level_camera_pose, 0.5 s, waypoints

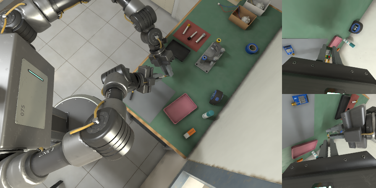R 89 774 315, 73 59 35, 9 -60 80, 9. L 139 815 350, 45 74 -51, 67 -65 -36, 19. Camera 908, 0 96 29, 100 0 0
R522694329573559535509440580009 L535704338545574449567435464019

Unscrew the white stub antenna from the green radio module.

R522693328573558535456501590000 L535704338545574450567435464000
